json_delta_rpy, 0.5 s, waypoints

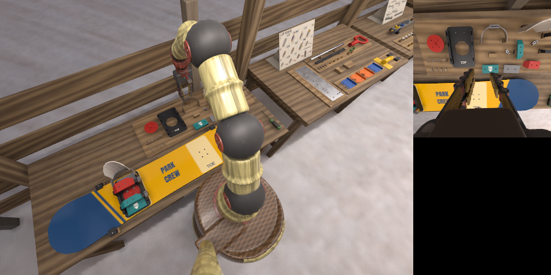R 671 -166 305, 0 -1 -100, -7 -100 1, 41. Base. Camera 33 151 1060, 38 -28 -88, -59 -81 0

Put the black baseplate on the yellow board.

{"arm": {"position": {"x": 74.4, "y": 46.5, "z": -18.1}, "rotation": {"roll": 0.1, "pitch": -0.6, "yaw": -0.9}}, "base": {"forward": 0.1, "left": 0.0, "turn_left": 0.0}}
